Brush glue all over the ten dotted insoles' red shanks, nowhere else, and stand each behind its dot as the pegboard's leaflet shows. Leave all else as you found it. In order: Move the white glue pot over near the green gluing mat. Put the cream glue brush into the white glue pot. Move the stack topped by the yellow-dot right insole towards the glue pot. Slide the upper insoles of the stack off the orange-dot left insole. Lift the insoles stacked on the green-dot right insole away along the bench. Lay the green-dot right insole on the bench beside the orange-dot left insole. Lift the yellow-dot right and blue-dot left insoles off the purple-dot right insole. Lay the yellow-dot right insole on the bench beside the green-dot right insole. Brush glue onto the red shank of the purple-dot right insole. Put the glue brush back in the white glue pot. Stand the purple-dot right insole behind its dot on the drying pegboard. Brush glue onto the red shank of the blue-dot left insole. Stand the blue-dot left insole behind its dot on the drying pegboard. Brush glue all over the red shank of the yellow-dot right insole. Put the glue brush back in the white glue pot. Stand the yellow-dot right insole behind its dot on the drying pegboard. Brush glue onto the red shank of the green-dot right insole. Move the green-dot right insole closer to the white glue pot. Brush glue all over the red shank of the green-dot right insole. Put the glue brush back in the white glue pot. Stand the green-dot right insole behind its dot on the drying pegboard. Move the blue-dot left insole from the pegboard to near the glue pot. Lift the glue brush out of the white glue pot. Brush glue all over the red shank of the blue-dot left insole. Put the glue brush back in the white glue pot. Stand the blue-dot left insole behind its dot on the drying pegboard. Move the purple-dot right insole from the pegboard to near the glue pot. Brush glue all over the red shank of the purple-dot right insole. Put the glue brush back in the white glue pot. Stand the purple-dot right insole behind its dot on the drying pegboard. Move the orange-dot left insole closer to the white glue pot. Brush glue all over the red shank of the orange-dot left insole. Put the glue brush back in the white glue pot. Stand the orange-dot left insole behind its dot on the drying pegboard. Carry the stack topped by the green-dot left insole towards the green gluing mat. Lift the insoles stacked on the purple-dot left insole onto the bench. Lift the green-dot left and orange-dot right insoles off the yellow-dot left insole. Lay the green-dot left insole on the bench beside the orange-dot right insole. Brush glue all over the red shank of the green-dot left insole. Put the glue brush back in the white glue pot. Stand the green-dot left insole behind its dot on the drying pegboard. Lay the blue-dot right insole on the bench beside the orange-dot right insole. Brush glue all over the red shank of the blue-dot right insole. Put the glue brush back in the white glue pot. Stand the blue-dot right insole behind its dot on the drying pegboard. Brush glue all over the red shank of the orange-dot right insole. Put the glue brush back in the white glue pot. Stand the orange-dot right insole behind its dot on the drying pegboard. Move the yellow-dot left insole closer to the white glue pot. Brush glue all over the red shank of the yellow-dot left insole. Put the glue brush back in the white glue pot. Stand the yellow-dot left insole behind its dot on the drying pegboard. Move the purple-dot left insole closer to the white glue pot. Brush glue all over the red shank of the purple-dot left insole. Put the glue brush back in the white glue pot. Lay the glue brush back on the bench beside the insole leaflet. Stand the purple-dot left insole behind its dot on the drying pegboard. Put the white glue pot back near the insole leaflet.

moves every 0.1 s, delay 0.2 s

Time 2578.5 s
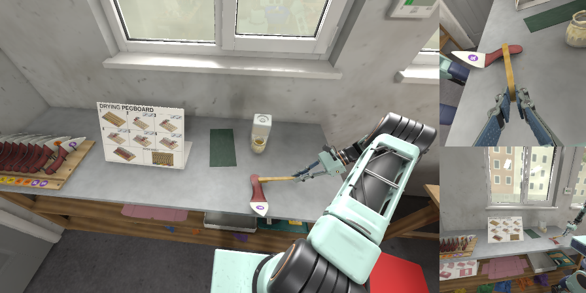C549 R593683359423564491494506600013e603576319 E506549

hold
R486502503493502499500
R475504505487503499500
R480505506490502499500
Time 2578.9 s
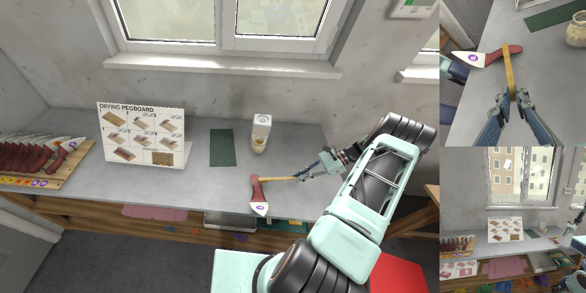C549 R593682359423564491494506600013e603576319 E506549

R493505506496501499500
R501504511498500499500
R501504517498500499500
R500504519498500499500
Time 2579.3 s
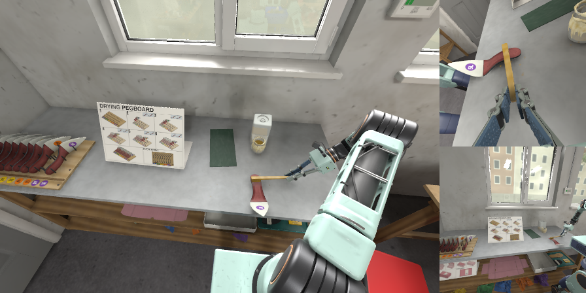C549 R585684361424564485497520598013e598578324 E506549

R501504519
R502504519
R501504517501500500500
R500497501502500499500
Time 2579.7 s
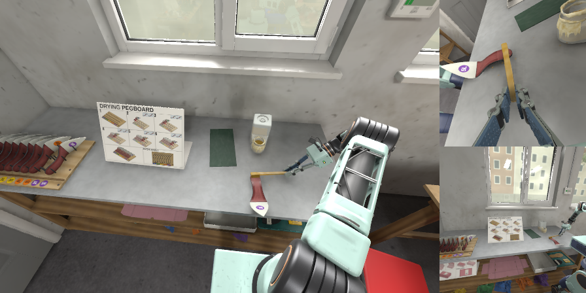C549 R586686368425564483496522597013e596586327 E506549

R498490482503501500500
R499489467503501500500
R499494464
R500499480
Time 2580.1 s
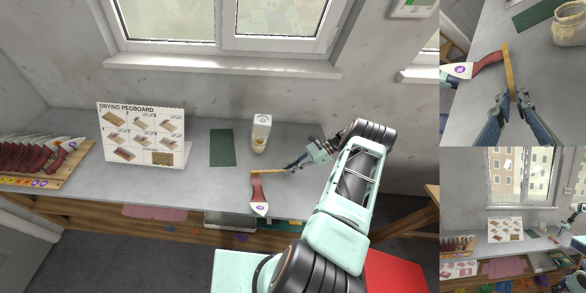C549 R586685369425565485497520598013e596584326 E506549

R500503499499499500500
R500505513498499499500
R500505519497499499500
R501504519497500499500
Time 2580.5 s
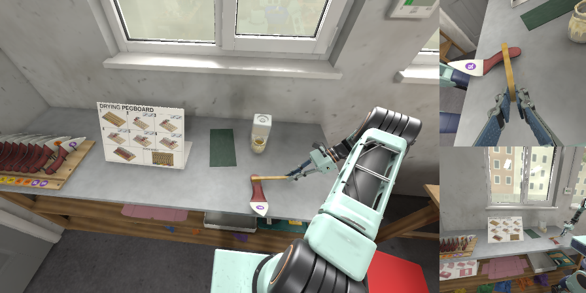C549 R586684361425565486497519598013e598576324 E506549

R501504519
R501505520
R501504517502500499500
R500497500503500499500
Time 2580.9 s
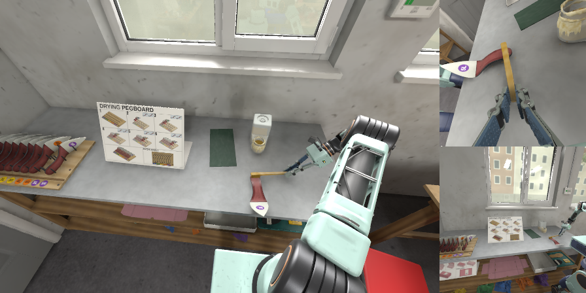C549 R586686369426565482497523597013e595585327 E506549

R499490482503500500500
R499489468
R499494464501500500500
R499499480
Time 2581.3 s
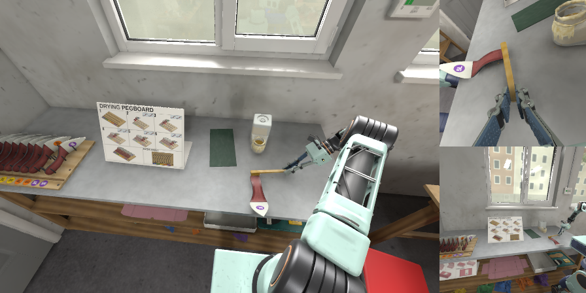C549 R586685369427566485497520598013e596582326 E506549

R500503500499499500500
R500505513497499499500
R501505519497500499500
R501504519498500499500
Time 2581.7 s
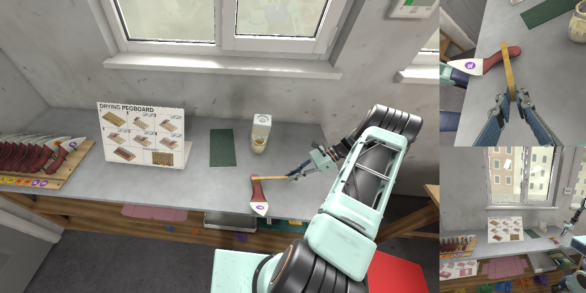C549 R585684361427567485497519598013e597574324 E506549

R501504519498500499500
R501505520500500499500
R501504517502500500500
R500497500503501500500
